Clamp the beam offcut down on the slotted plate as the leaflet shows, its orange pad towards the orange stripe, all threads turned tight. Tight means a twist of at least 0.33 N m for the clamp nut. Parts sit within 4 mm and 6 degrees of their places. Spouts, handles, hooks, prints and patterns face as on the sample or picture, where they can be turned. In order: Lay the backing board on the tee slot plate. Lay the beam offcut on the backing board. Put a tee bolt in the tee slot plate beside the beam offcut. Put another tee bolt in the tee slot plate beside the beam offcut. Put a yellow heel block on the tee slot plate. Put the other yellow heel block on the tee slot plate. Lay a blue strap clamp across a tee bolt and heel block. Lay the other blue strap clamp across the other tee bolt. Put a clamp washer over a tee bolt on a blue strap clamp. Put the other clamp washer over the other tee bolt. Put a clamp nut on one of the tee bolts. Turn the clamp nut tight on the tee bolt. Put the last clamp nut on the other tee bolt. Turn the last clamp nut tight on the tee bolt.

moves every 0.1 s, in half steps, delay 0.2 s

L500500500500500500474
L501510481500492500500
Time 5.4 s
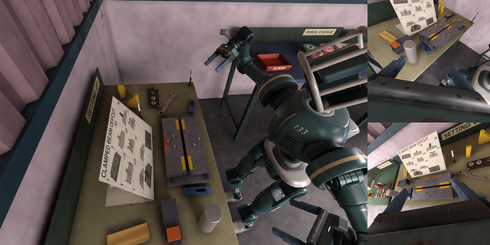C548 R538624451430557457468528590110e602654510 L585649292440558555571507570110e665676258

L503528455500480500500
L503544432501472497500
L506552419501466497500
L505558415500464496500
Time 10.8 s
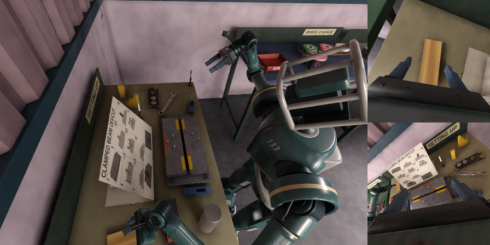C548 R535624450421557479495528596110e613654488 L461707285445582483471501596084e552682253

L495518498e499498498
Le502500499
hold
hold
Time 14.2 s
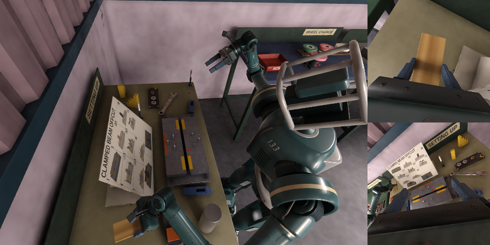C548 R535624450421557479495528596110e613654488 L465702295448583480463499593063e546679256

L557424553502492492500e461430508
L556426556502494492500e461426512
L554428561503494494500e460424522
L554434568503496494500e459422534
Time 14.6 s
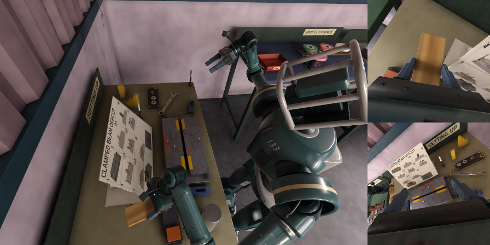C548 R535624450421557479495528596110e613654488 L477686306454586478458500591063e538665256

L549446580503500494500e461422545
L543460590502506495500e463428557
L529490598500512496500e468438561
Re500504500 L515518601501518497500e475446562
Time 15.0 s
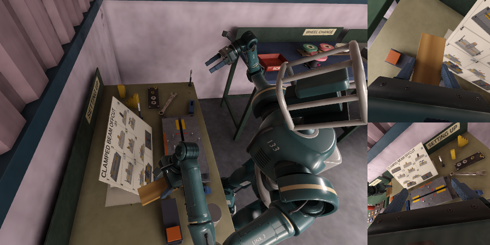C548 R535624450421557479495528596110e613654489 L488673322457588480456500590063e530649262

L500544596500522500500e480456559
L490558590501524502500e484476557
L492560589502522504500e484504566
L499556594501520506500e485522572
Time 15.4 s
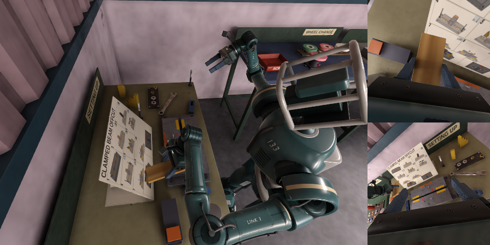C548 R535624450421557479495528596110e613654488 L490678343456589485469501595063e524637275

L511550599499518507500e487524580
L519538601499514507500
L530526600499508507500
L538516598499506507500
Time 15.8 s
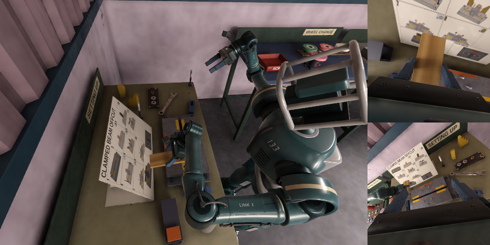C548 R535624450421557479495528596110e613654488 L491690363451587491482500598063e521639291

L546508596500502509500
L550506594500500509500
L551514593499498507500
L547524586499498507500
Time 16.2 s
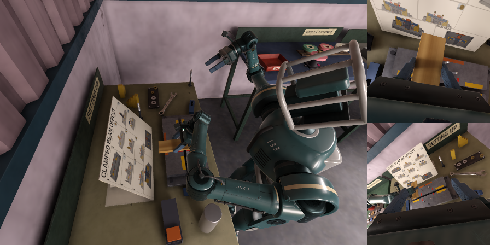C548 R535624450421557479495528596110e613654488 L499693384446584492485500599063e522642312

L535536563
L520540537500500504500
L509528516
hold
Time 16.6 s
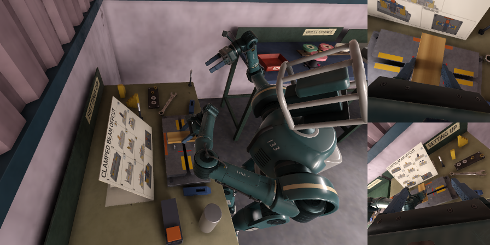C548 R535624451421557479495528596110e613654488 L508699400443581490484500599063e528645331

hold
hold
L502502499
L503506501
L504510503502502499500
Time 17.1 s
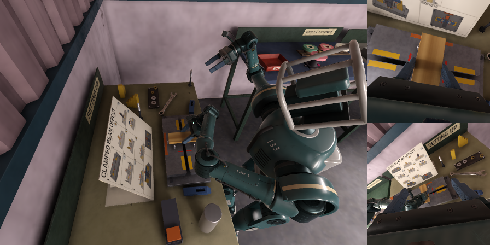C548 R535624450421557479495528596110e613654488 L509702401442581491484500599063e529647333

L502510504
L500510500
L500512500
L500512500
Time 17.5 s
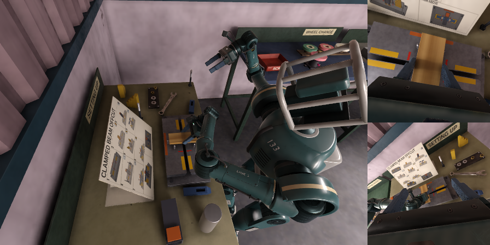C548 R535624450421557479495528596110e613654488 L509704402442581492485499599063e530648333

L500510500
L500510500
L500512500
L500512500
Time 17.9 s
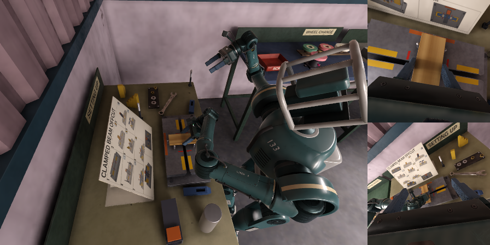C548 R535624450421557479495528596110e613654488 L509706402442581492485499599063e530650333

L500510500
L501510502
L501510502
L500512500
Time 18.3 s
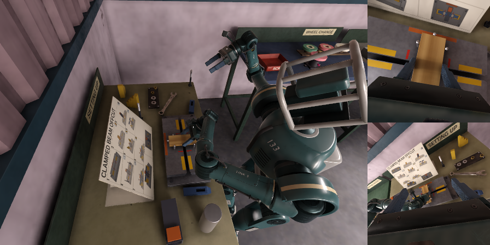C548 R535624450421557479495528596110e613654488 L509708402442581492485499599063e530651333

L500512500
L500510500
L500506500
hold
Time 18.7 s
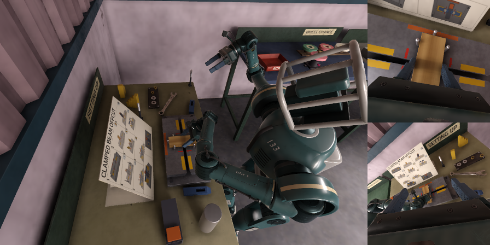C548 R535624450421557479495528596110e613654488 L509711402442581492485499599063e530652334

hold
L500500500498500501511
hold
hold
hold
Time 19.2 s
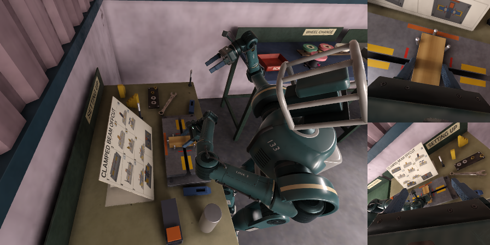C548 R535624450421557479495528596110e613654488 L509711402442581492485499599064e531653334

hold
hold
R486532492502490504475 L506478499
R473566481502480508500 L512454493
R464586472503472510500 L504442466
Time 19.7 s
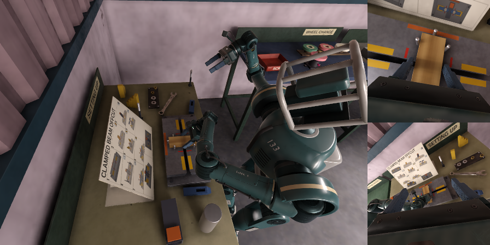C548 R535625450421557478494528596110e613654488 L509711402442581491485500599074e531653334

R462590464504468511500 L491442434
R462590452504466511500 L482444414
R463584445503466510500e511554474 L480448410
R466578439503464510500e505536481 L479450409
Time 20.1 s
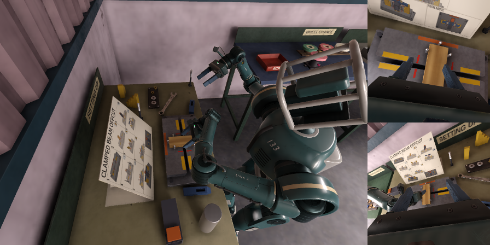C548 R527643443423552463472524593085e613670483 L509699393442581492485499599074e526647327

R468572431501464511500 L479450409e483466407
R471562422501464511500 L477450410e491446409
R472552417502464508500 L478450411e499440411
R476542408502464508500 L480452410e506454408
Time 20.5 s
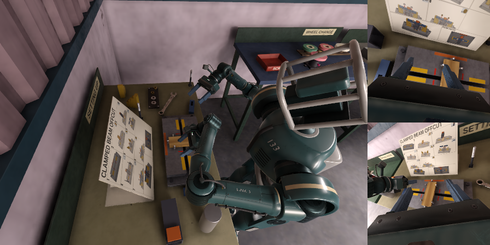C548 R520659431431548446449520584085e614680478 L506689375442581492485499599074e521640307

R478536402502462508500 L480452410
R480528397502464508500e423524476 L478450411
R482522393501464506500e413532463 L478450411
R484520392503466505500e410532454 L480450410
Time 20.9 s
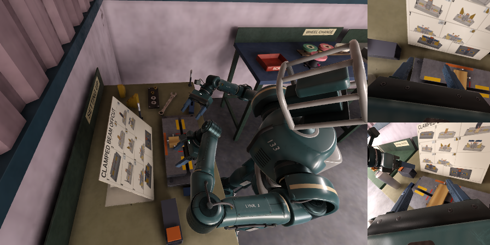C548 R514669409447545428425514564085e604682477 L501677354441581492485499599074e522629287

R482522393505466504500 L480450410
R483522395505468504500 L478450411
R483520395506470503500 L478450411501500497500
R483520395506470503500 L478450411
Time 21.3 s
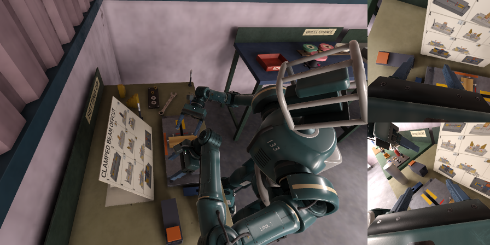C548 R511674385466545417410510543085e585689467 L497666335441581492485499599074e529625267

R485522394508470502500 L478450411
R486522396508472502500 L479450413
R485522399511474503500 L481450412
R482520398513476502500 L480450410e554496449
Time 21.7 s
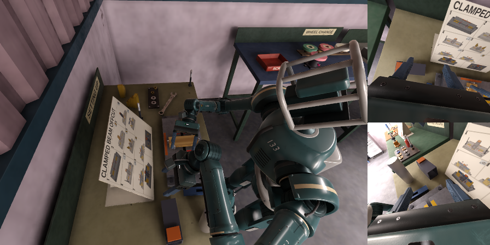C548 R507679362484549414403506522085e567691453 L492655315442581492486499599074e540624250

R484520397513476502500 L478450411
R484522397514478504500e445478409 L478450411
R483524400514478504500e452472405 L479452413
R482524398514478504500e456464403 L482456423
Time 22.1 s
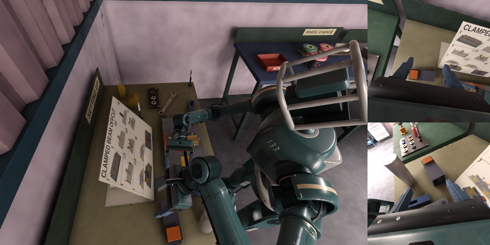C548 R504683342498555417400504505085e553687436 L488645298442581492486499599074e551624239

R483526400514480504500e464460401 L486464437
R486532400512480505500 L491480464
R486538405510482506500
R489540426507488505500
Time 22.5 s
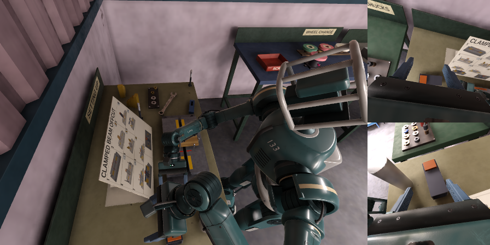C548 R501690317511565425401501487085e543680414 L484636281442581492485499599074e558625233

R494536451505492504500
R496522477
R498508492500500500500
hold
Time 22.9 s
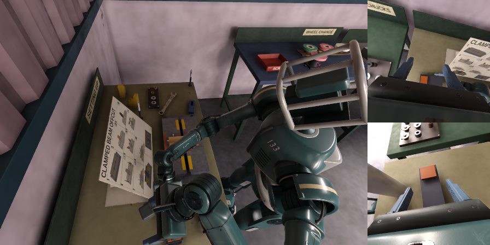C548 R499698303516569430403499477085e541673397 L484635280442581492485499599074e559625233

hold
R501526490502502499500
R504552482
R506558478502500499500
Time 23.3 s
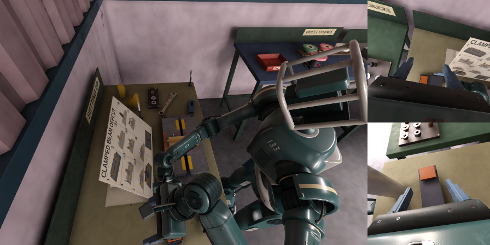C548 R499698303516569430403499477085e541672396 L484635280442581492485499599074e559625233

R504548482
R503540485
R500532488
R501518493
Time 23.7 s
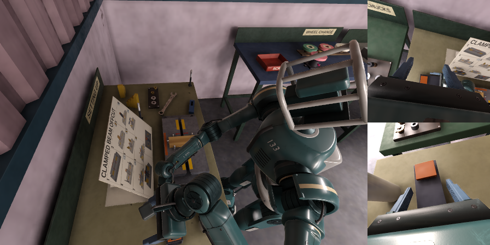C548 R500710298516570430403500477085e543674391 L484635280442581492485499599074e559625233

hold
R500500500
hold
R500500500502500499460
R500500500502500499460
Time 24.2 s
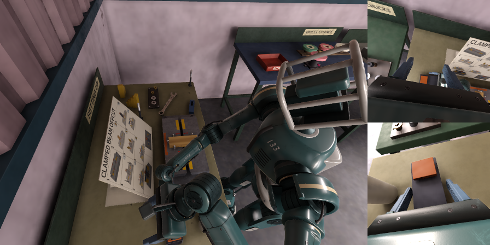C548 R500713297516570430403500477085e544675389 L484635280442581492485499599074e559625233

R500498500500500500460
R500498500500500500460
R500498500500500500460
R500498500500500500490
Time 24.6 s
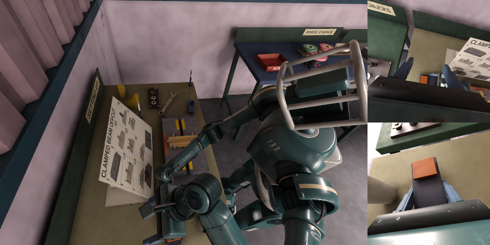C548 R500713297516570431403501477065e544674388 L484635280442581492485499599074e559625233

R500498500500500500490
R500498500500500500490
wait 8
R497474504500502500500
R492450511500508500500
R477434524498520501500
R465436544498530501500
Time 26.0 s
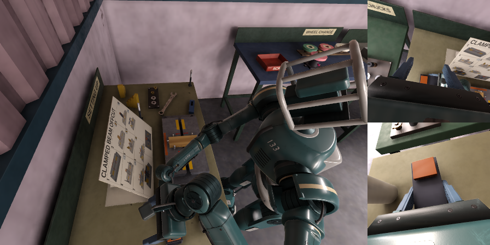C548 R500713298516571431402501478065e544675389 L484636280442581492485499599074e559625233

R459444559498536501500e494514563
R465452561497538499500e500518562
R478462564497538499500e503520567
R489466570498538501500e507520574
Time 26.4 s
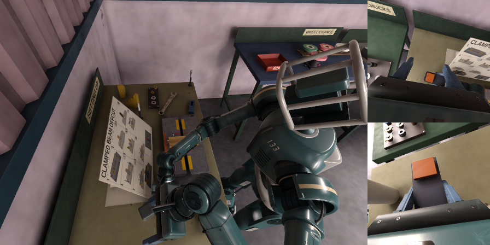C548 R493701306501571430400500499065e542675400 L484635280442581492485499599074e559625233

R498470579498536501500e512522576 L503498501
R504474582498536501500e517520575
R511478585500536500500
R516478587500538500500
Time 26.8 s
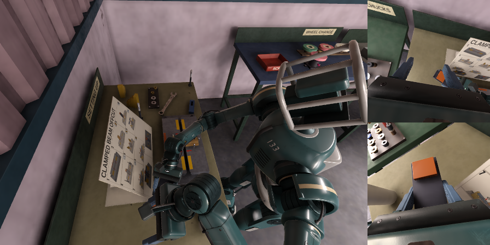C548 R490695321481571432404500528065e543680415 L484636280442581492485499599074e559625233

R521480591498538501500
R522480593498536501500
R523482595500536500500
R523482595500538500500
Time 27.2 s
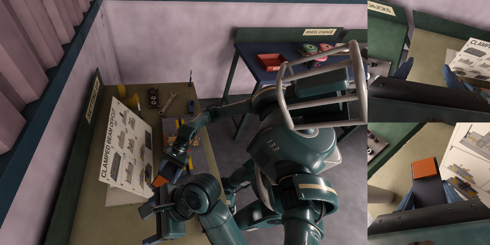C548 R492692337464571439414500551065e549684431 L484635280442581492485499599074e559625233

R524482597500538500500
R524482597501538502500e541512550
R524482597499538503500e542510547
R524482597498538501500
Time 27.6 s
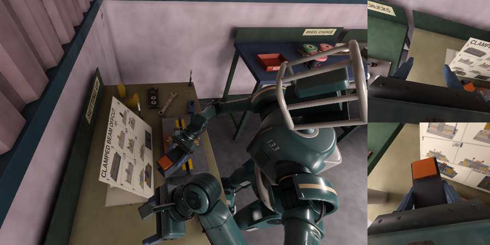C548 R497689360447571453434501575065e556686445 L484635280442581492485499599074e559625233

R522482598500538500500
R521482596501538502500
R524492597501538502500
R522502593501538502500
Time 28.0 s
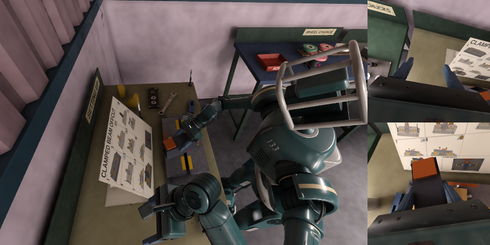C548 R502686381436571469458501591065e565687455 L484635280442581492485499599074e559625233

R515522569501528502500
R509534541500516500500
R505526518
R503504505501502502500
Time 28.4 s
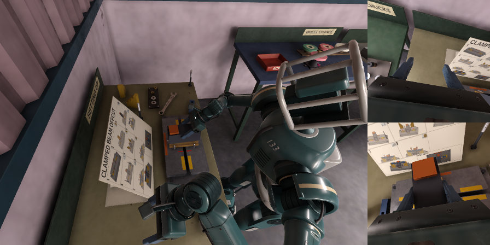C548 R506688399430570487482501598065e575687464 L484635281442581492485499599074e559625233

hold
hold
hold
R503498501
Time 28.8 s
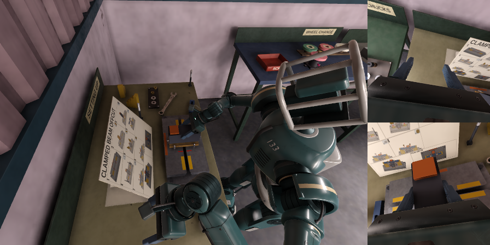C548 R506692402430570489485501599065e579688465 L484635280442581492485499599074e559625233

R502504499501500502500
R502506499503500501500
R502504499
R503504501
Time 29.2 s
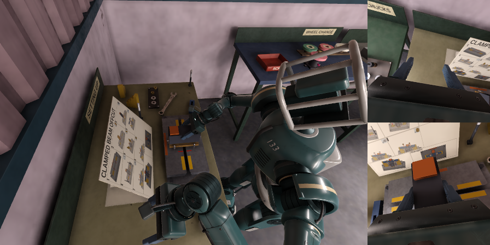C548 R506693402430570489485500599065e579688465 L484635280442581492485499599074e559625233

R503506501
R503504501
R503502501
R504504498
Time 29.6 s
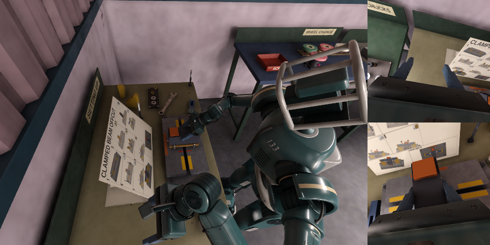C548 R506696402430571490485499599065e581689465 L484635280442581492485499599074e559625233

R504504498
R504504498
R503504501
R503502501
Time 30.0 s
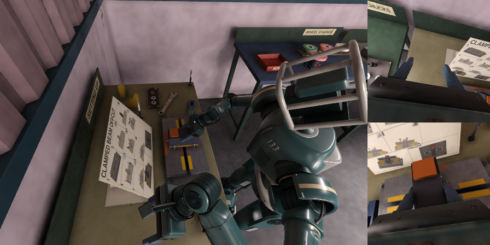C548 R506698401430571490485499599065e582689465 L484635280442581492485499599074e559625233

hold
hold
R503494501500500500500
hold
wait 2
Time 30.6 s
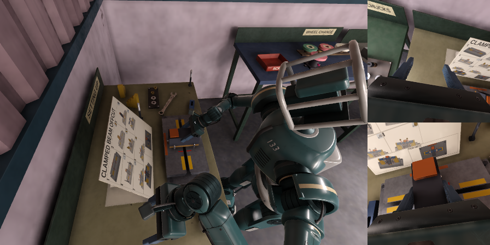C548 R506698402429570489485500599065e583689466 L484635280442581492485499599074e559625233

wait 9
R502500499500500500510
hold
hold
hold
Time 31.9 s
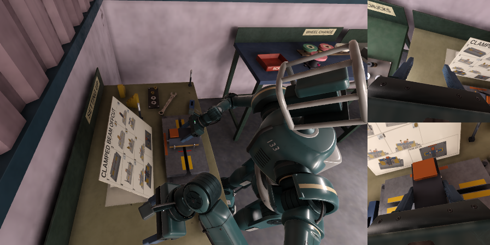C548 R506698402428569489485500599073e583689466 L484635280442581492485499599074e559625233

hold
hold
hold
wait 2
R500502500502500499500
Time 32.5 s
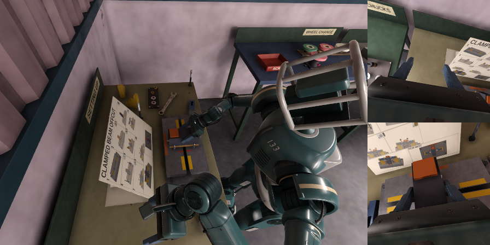C548 R507698402429570489485500599075e583689466 L484635280442581492485499599074e559625233

hold
hold
hold
R508480502
R517456506
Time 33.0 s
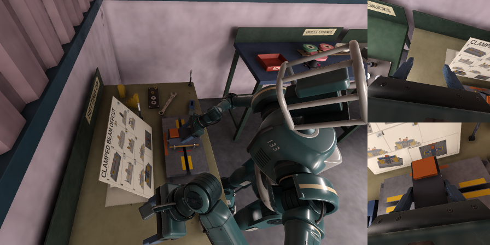C548 R507699402429570490485499599075e583690466 L484635280442581492485499599074e559625233

R522436522500502500500
R517430543500506500500
R499446573502510499500
R483472598502514499500
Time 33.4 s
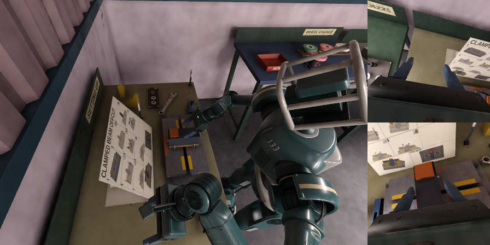C548 R510689405429570490486500599075e581687467 L484635280442581492485499599074e559625233

R474488610500516500500
R474494610498518501500
R477494611500518500500
R482494613500518500500
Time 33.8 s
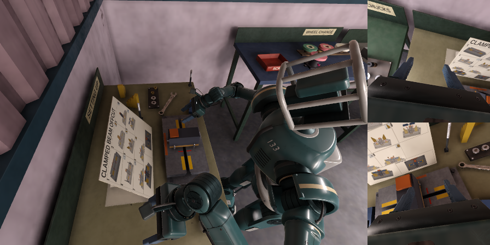C548 R507683426429570498497499600075e589677477 L484635280442581492485499599074e559625233

R488494614500518500500
R493494616500520500500
R498494616501522502500
R499496615501522502500
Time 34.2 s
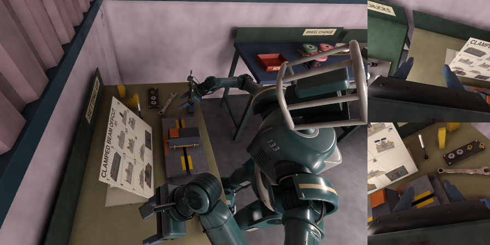C548 R503682450429570507510500600075e601667484 L484635280442581492485499599074e559625233

R504494614500522500500
R507494615500522500500
R510494613502520499500
R513494614502522499500
